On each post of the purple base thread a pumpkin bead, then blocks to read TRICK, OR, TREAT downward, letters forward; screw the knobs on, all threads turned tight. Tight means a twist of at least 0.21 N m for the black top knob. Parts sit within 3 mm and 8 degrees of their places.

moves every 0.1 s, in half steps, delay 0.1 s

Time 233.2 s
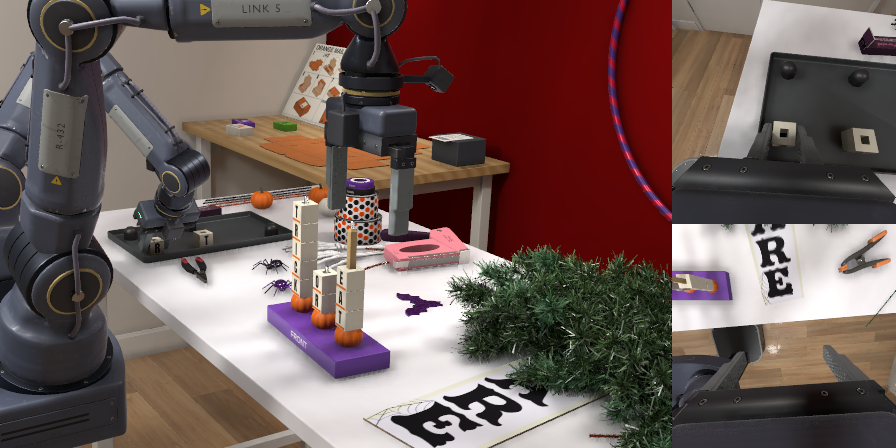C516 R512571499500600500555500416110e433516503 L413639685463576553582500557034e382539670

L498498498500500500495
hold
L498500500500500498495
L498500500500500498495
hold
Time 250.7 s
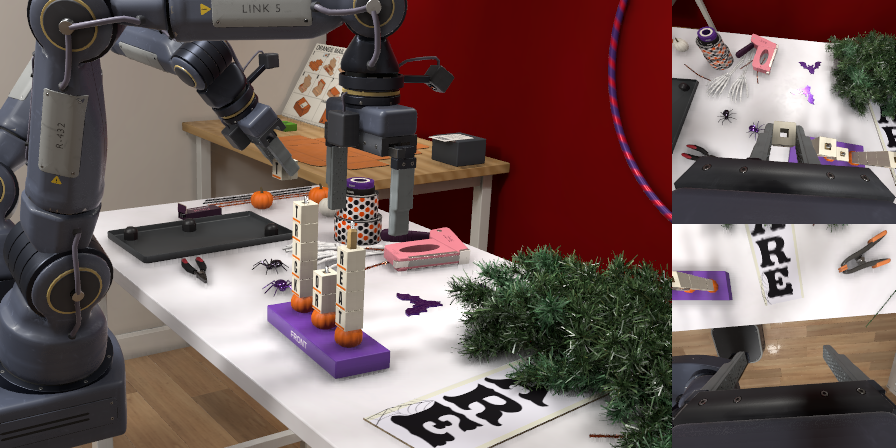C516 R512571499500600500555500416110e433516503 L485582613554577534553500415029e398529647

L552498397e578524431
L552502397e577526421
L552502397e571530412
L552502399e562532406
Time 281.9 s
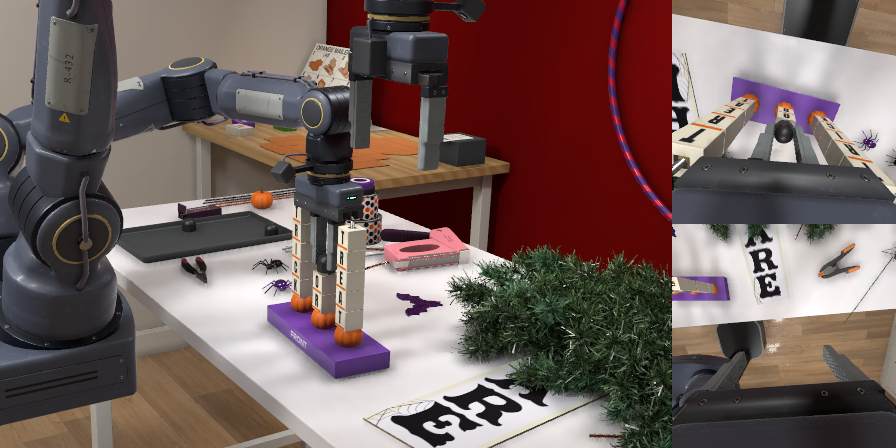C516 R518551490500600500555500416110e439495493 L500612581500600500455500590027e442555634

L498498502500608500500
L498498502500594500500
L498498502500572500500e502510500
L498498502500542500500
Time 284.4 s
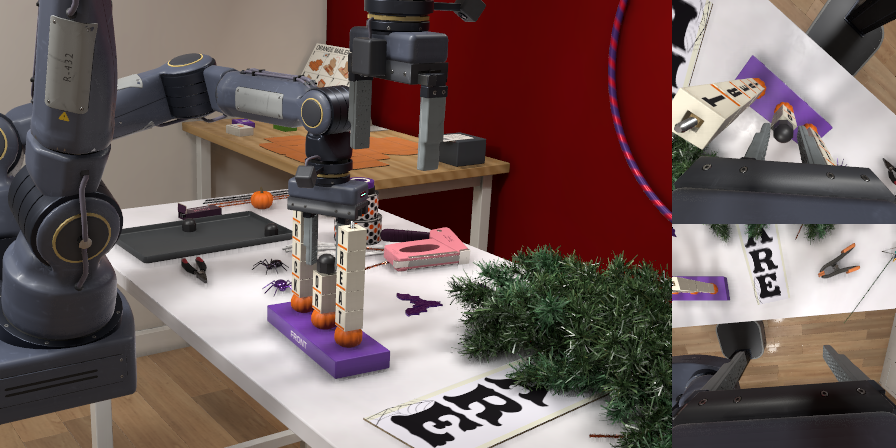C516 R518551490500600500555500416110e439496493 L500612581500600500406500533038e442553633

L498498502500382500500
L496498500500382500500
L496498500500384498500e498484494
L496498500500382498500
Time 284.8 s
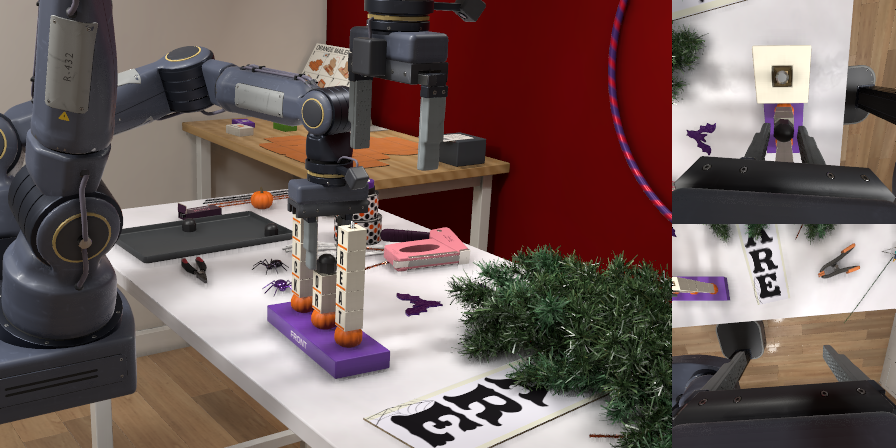C516 R518551490500600500555500416110e439495493 L500612581500600500412500452038e441550632

L498500500500384500500e500492494
L498498500500384500500
L498498500500384500500
L496496502500384500500e496484494
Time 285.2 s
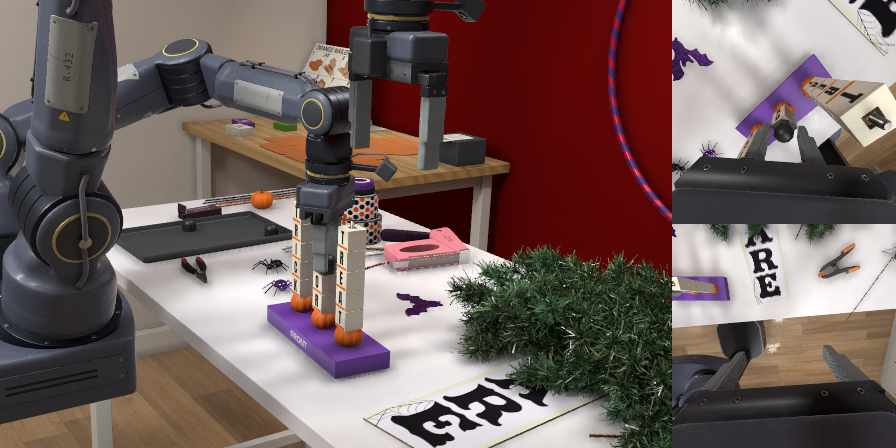C516 R518551490500600500555500416110e439495493 L500612581500600501476501403038e440547631

L496498500500380500500
L496498500500380498500e496486494
L498498500500380498500
L498498500498384500500
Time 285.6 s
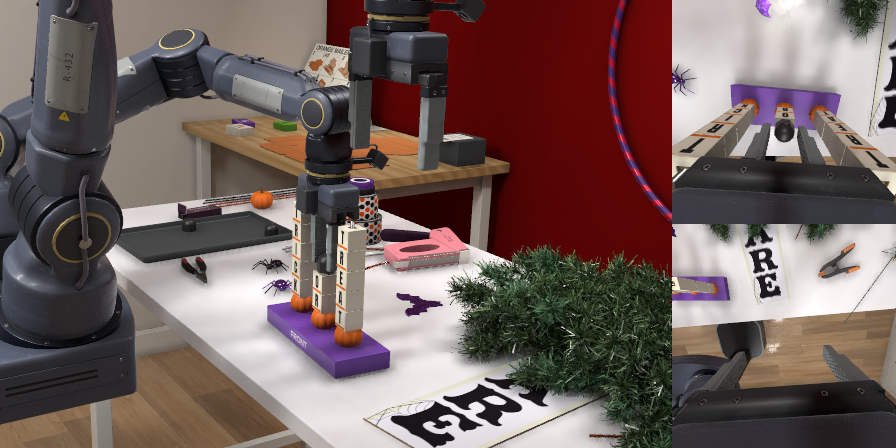C516 R518551490500600500555500416110e439495493 L500612581500600501556500417038e440543630

L498498500500384500500e495484490
L498498500500384498500
L496500502500384498500
L496498502500388500500e495484488
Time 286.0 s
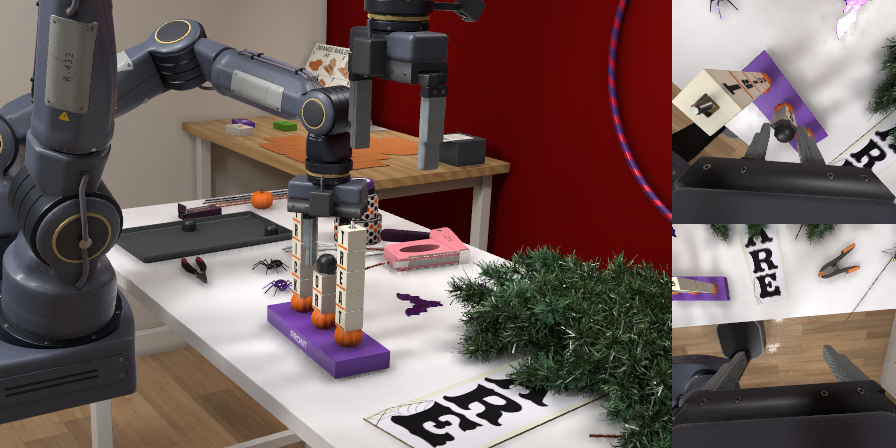C516 R518551490500600500555500416110e439495493 L500612581500600500599500485038e439539628

L496498500500402500500
L498498500500440500500
L498498500500476498500
hold
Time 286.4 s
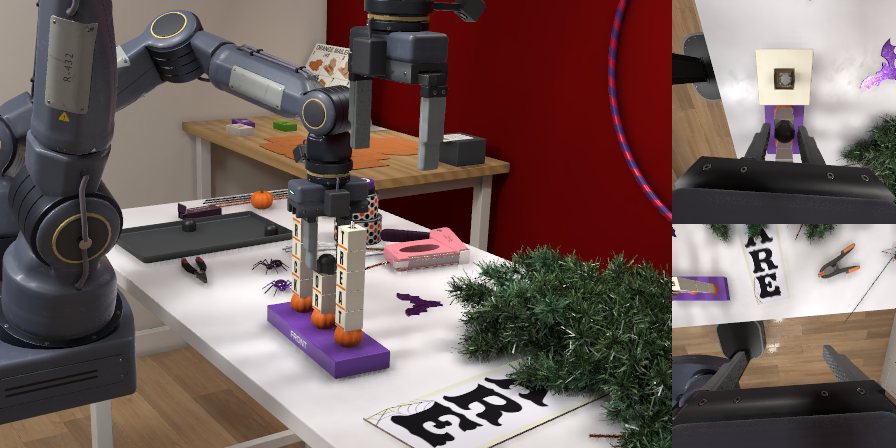C516 R518551490500600500555500416110e439496493 L500612581500600500591500541038e438536625

L496498502500500500500
hold
hold
L498498500500500500495
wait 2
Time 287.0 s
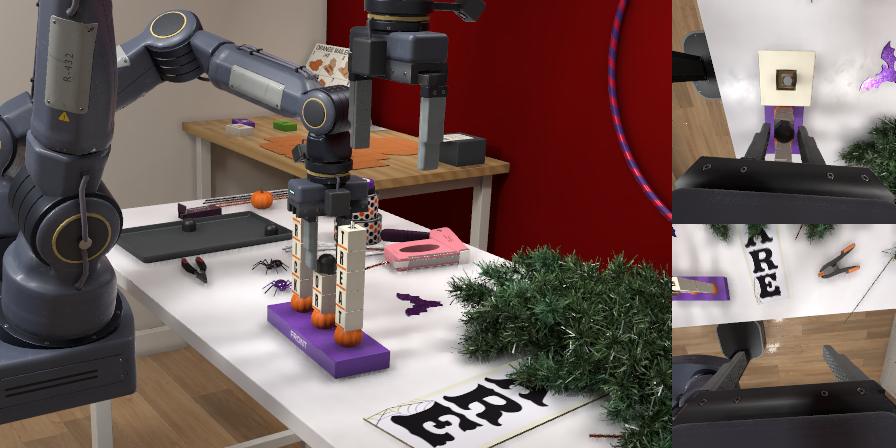C516 R518551490500600500555500416110e439496493 L500612581500600500591500541038e438536625

hold
L496500500500500500495
hold
L496498500500500500495
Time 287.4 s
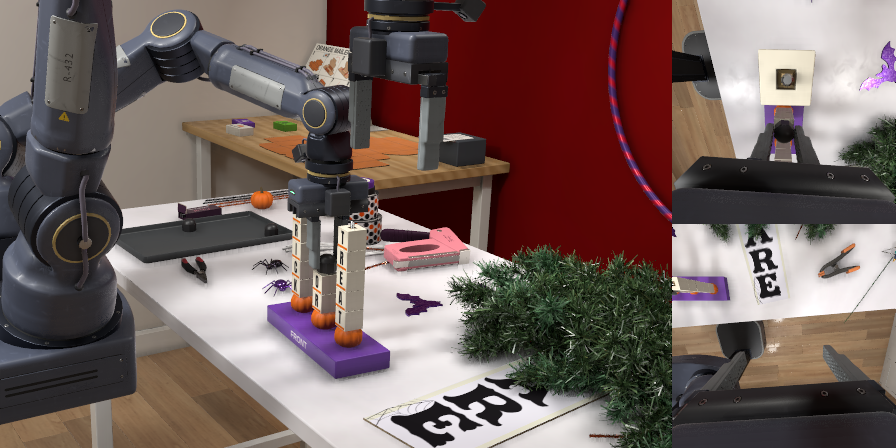C516 R518551490500600500555500416110e439496493 L500612581500600501591500541028e438536625

hold
L496498500500506500495
L496498500500528500500
L496498500500556500500
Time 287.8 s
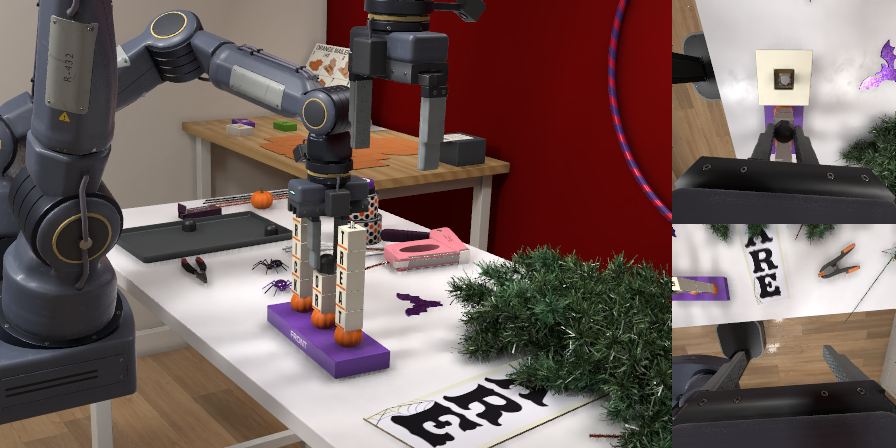C516 R518551490500600500555500416110e439496493 L500612581500600501594500534027e438536625

L496498500500584500500e505520514
L496498500500602500500
L496498500500608500500
L496498498500610500500e507522512
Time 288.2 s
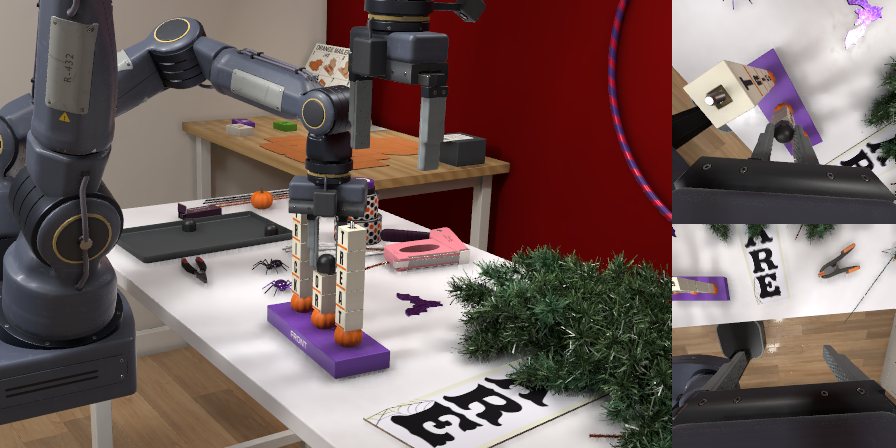C516 R518551490500600500555500416110e439496493 L500612581500600501595500469027e439539628

L496498500500610500500
L496498500500612502500
L494498500500612502500e505520510
L494498500500610502500
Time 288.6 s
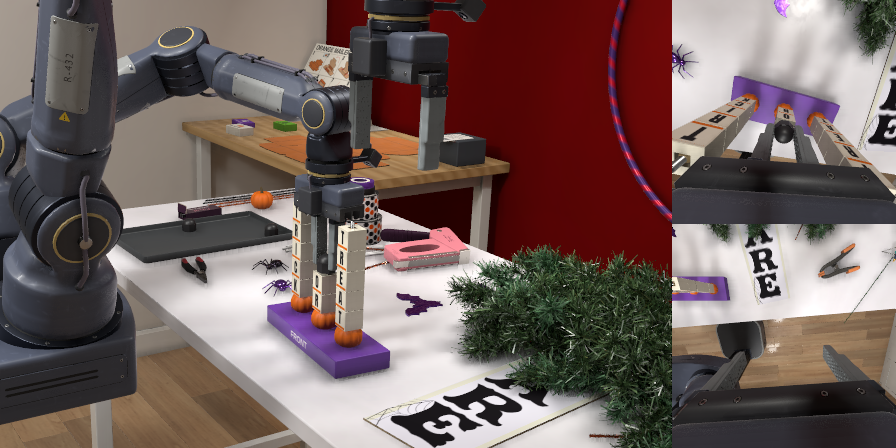C516 R518551490500600500555500416110e439496493 L500612581501600500555500416027e439542629

L494498500500612502500
L494498500500612502500e506522506
L494498500500612502500
L494498502500610502500
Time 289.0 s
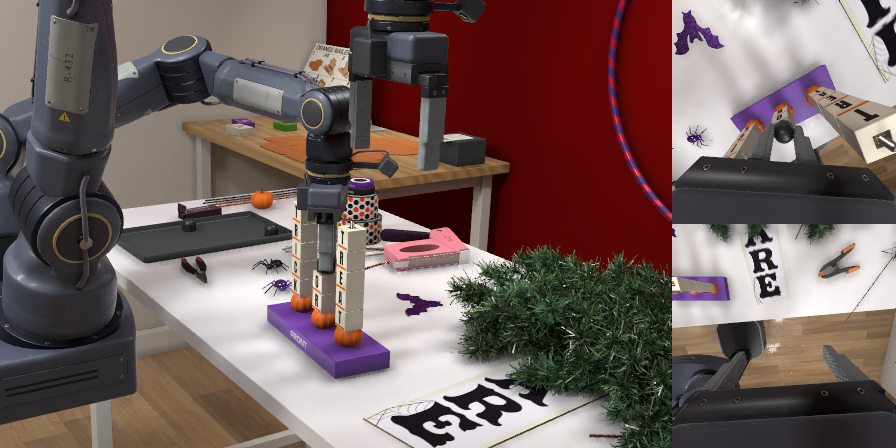C516 R518551489500600500555500416110e439496493 L500612581501600500480500402027e440546631

L494498502500612502500e504516504
L494498502502610500500
L494498502502614500500e506520504
L494498502502610500500
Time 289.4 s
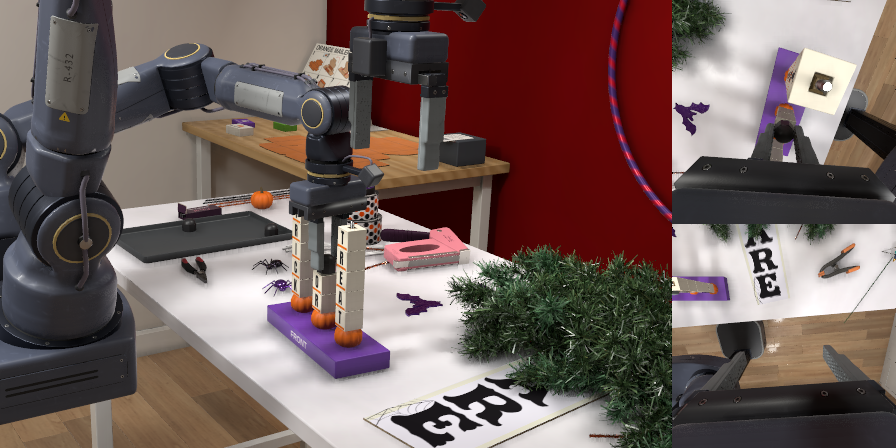C516 R518551489500600500555500416110e439496493 L500612580501600500417500445027e441549632

L494498502502610502500
L496498504502610500500e504516502
L496498502502614500500
L496498502500614500500e504520504
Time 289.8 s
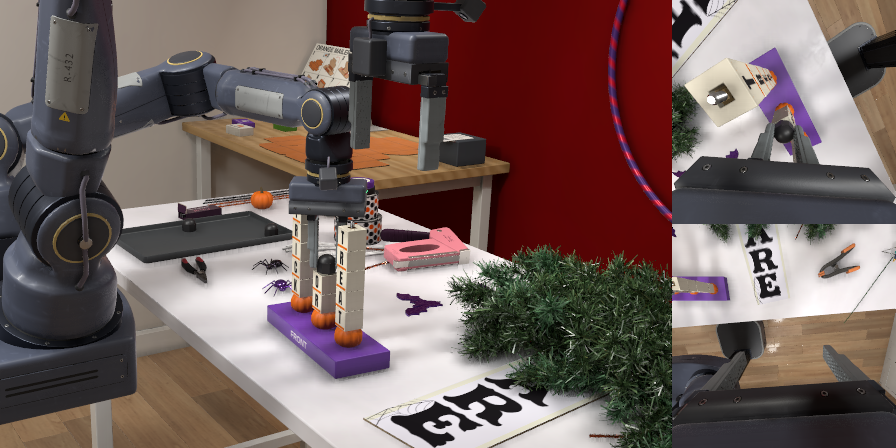C516 R518551489500600500555500416110e439496493 L500612581500600500404500528027e442553633

L496498502500612500500
L496498502500610500500
L496498502500612500500e502512502
L496498502500612500500
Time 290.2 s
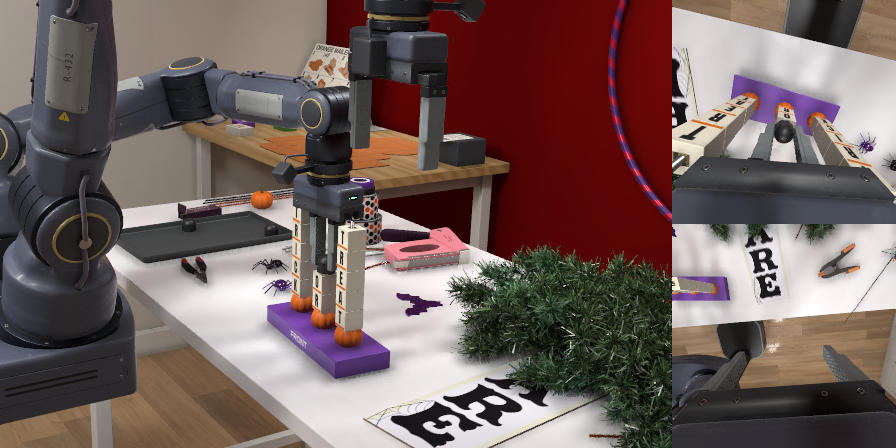C516 R518551490500600500555500416110e439496493 L500612581500600500452500588027e442555634

L498496502500612500500e504514500
L498496502500606500500
L498496502500594500500
L498496500500574500500e502506498
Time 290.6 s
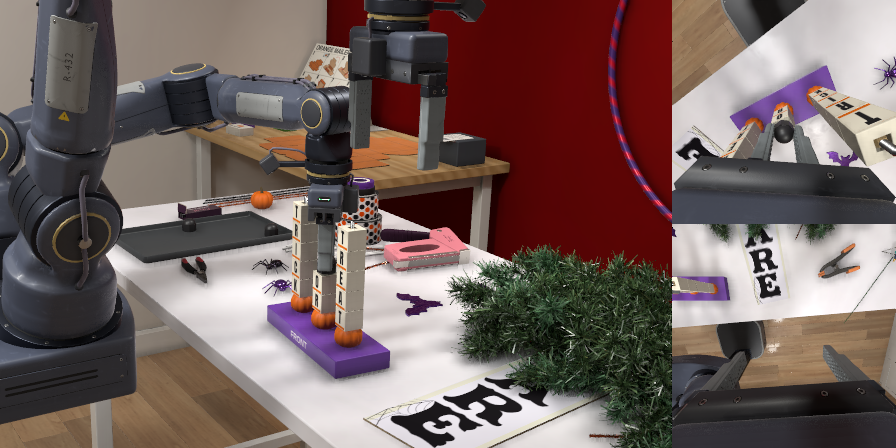C516 R518551490500600500555500416110e439495493 L500612581500600500524500597027e442557634

L498496500500542500500
hold
hold
hold
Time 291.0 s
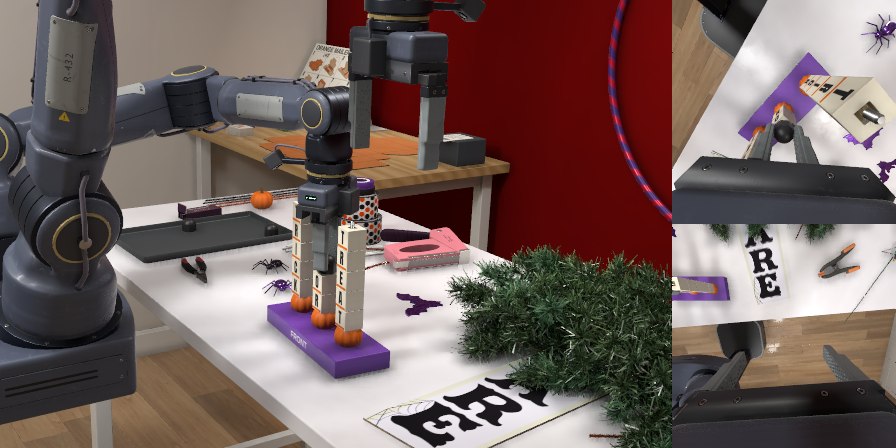C516 R518551490500600500555500416110e439496493 L500612581500600500542500591027e442557634

L498496500500500500511
hold
hold
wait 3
L496500500500490500500
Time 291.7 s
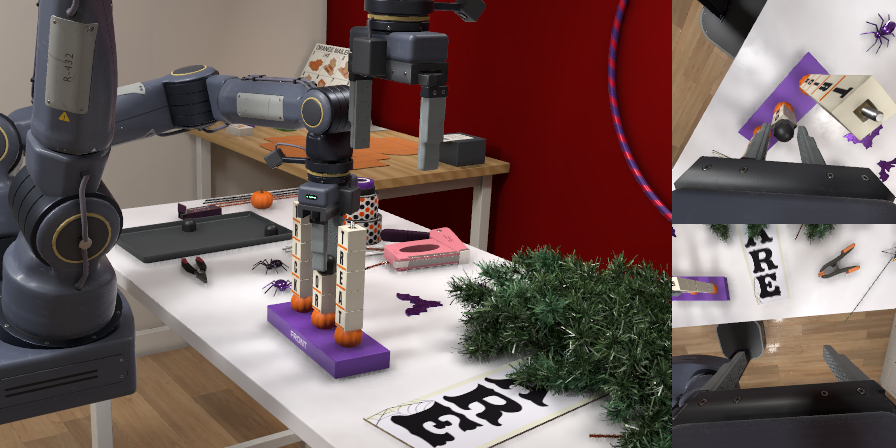C516 R518551490500600500555500416110e439496493 L500612581500600500542500591038e443557634

L496500500500476500500
L496500500500448500500e500500500
L496498500500414500500
L498498502500392500500e500494498
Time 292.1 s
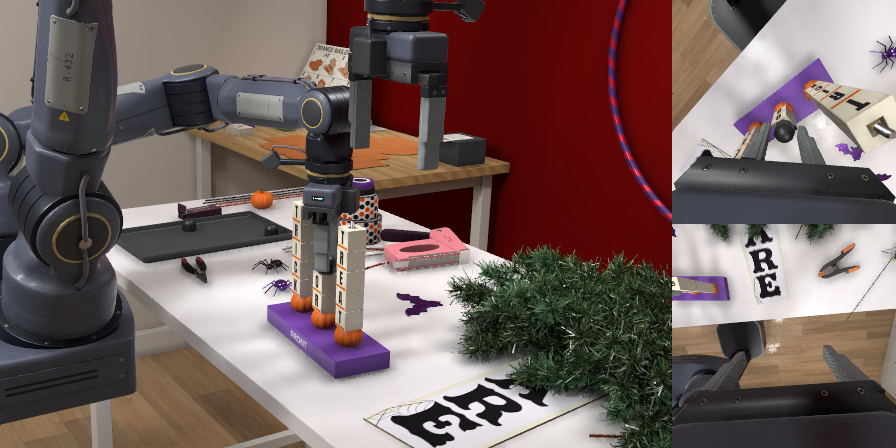C516 R518551490500600500555500416110e439496493 L500612581500600500517500598038e443557634

L498498500500382498500
L498498500500382498500e498490498
L496498500500380500500
L496498500500380500500e500492496
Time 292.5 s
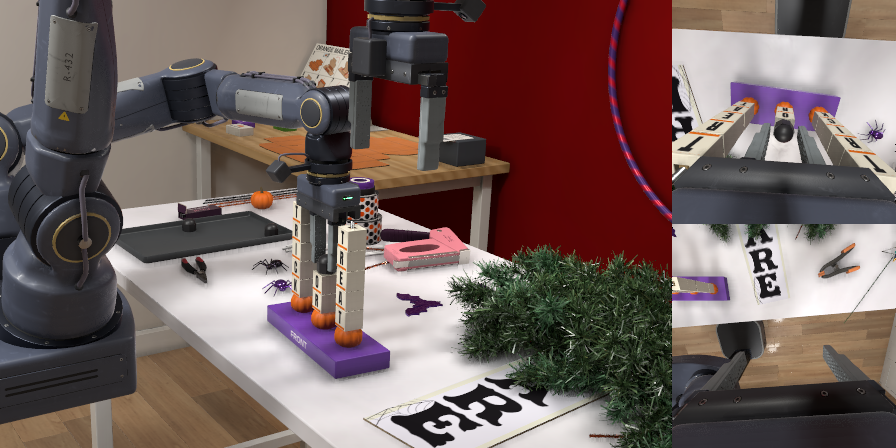C516 R518551490500600500555500416110e439495493 L500612581501600500440500580038e442555634

L496498500500382500500
L498498500500384500500
L498498500500384500500e500490494
L498498500500384500500
